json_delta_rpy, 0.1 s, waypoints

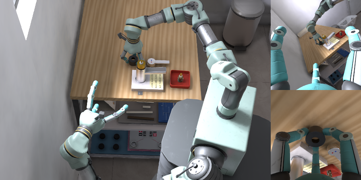R 499 -419 31, 0 0 -100, -81 -59 0, 41, tips 0 -29 146, 24 14 146, -26 15 146. L 462 41 335, -11 -99 -7, -99 11 -1, 142, tips 0 82 147, 71 -41 147, -71 -41 147. Base. Camera 126 766 1535, 17 -55 -82, -95 -31 1

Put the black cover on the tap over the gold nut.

{"right": {"position": {"x": -3.1, "y": 9.5, "z": 100.0}, "rotation": {"roll": 0.1, "pitch": -0.3, "yaw": -6.4}, "grip": 0.19, "thumb": {"thumb_x": 0.0, "thumb_y": 14.0, "thumb_z": -5.5}, "index": {"index_x": -19.9, "index_y": -11.4, "index_z": -9.4}, "middle": {"middle_x": 19.9, "middle_y": -11.1, "middle_z": -8.7}}, "left": {"position": {"x": -0.3, "y": 0.0, "z": 0.2}, "rotation": {"roll": -0.1, "pitch": -0.1, "yaw": 0.0}}, "base": {"forward": -0.3, "left": -0.2, "turn_left": 0.0}}
